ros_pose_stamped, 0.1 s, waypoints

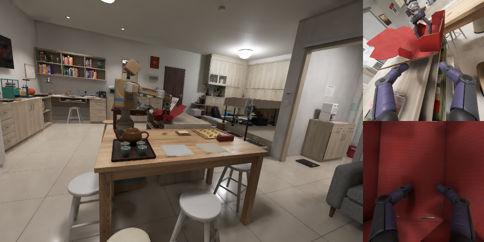R 469 -39 19, 1 43 -90, 100 -2 0, 49, tips 0 -31 146, 0 34 146. L 367 239 57, 45 -86 -24, -80 -27 -54, 65, tips 0 41 146, 0 -40 147. Base. Camera -91 -1855 386, 39 90 -19, 92 -38 9
right_pose: {position: {x: 0.4688, y: -0.0393, z: 0.0187}, orientation: {x: -0.698, y: -0.682, z: -0.158, w: 0.152}}
right_gripper: {position: 0.0486}
right_thumb: {thumb_x: 0.0000, thumb_y: -0.0310, thumb_z: 0.1457}
right_index: {index_x: 0.0000, index_y: 0.0342, index_z: 0.1462}
left_pose: {position: {x: 0.3670, y: 0.2387, z: 0.0574}, orientation: {x: 0.525, y: -0.586, z: 0.599, w: 0.150}}
left_gripper: {position: 0.0652}
left_thumb: {thumb_x: 0.0000, thumb_y: 0.0414, thumb_z: 0.1461}
left_index: {index_x: 0.0000, index_y: -0.0404, index_z: 0.1467}
base: {forward: 0.0000, left: 0.0000, turn_left: 0.000}

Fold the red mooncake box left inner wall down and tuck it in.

right_pose: {position: {x: 0.4693, y: -0.0406, z: 0.0102}, orientation: {x: -0.697, y: -0.682, z: -0.156, w: 0.154}}
right_gripper: {position: 0.0616}
right_thumb: {thumb_x: 0.0000, thumb_y: -0.0331, thumb_z: 0.1456}
right_index: {index_x: 0.0000, index_y: 0.0449, index_z: 0.1481}
left_pose: {position: {x: 0.3817, y: 0.2142, z: 0.0843}, orientation: {x: 0.445, y: -0.663, z: 0.592, w: 0.110}}
left_gripper: {position: 0.0662}
left_thumb: {thumb_x: 0.0000, thumb_y: 0.0420, thumb_z: 0.1461}
left_index: {index_x: 0.0000, index_y: -0.0408, index_z: 0.1468}
base: {forward: -0.0001, left: -0.0001, turn_left: 0.000}
